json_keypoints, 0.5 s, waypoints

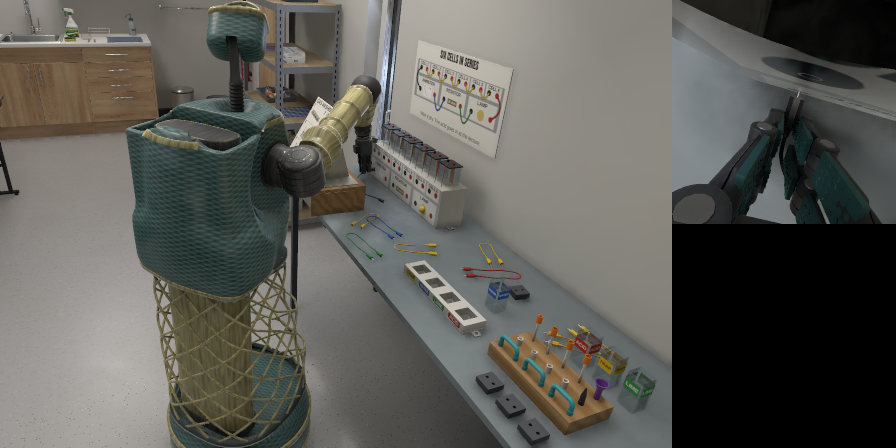R 971 -34 48, 12 -10 -99, -64 -77 0, 12. Base. Camera -1166 -967 957, 79 40 -46, 47 -88 5
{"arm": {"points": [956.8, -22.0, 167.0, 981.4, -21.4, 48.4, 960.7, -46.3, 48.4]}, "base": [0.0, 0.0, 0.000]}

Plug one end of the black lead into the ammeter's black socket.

{"arm": {"points": [967.0, -31.2, 164.9, 991.2, -37.8, 47.2, 978.3, -53.4, 47.1]}, "base": [0.1, 0.0, 0.001]}
